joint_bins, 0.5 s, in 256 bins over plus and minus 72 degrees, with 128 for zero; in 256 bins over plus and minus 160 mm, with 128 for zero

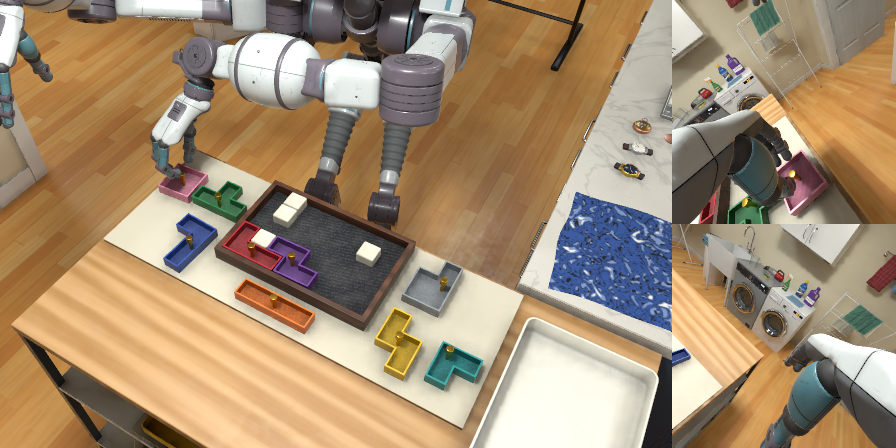R joints 134 72 -59 93 -99 94 -161, 714 -530 316, 0 0 -100, 100 0 0, 119, tips 21 -14 152, 30 130 154, 6 130 155. L joints 145 2 -95 107 -110 78 -90, 590 -305 88, 0 0 -100, -94 34 0, 27, tips 22 -34 153, 34 -82 155, 9 -82 154. Torso joints 289. Base. Camera 1501 301 1092, -63 -16 -76, -27 96 2

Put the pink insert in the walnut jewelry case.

128 128 128 128 128 128 128 255 128 128 128 128 128 128 128 128 128 128 127 128 128 128 128 129 58 128 128 128 128 128 128 128 128 128 128 128 128 128
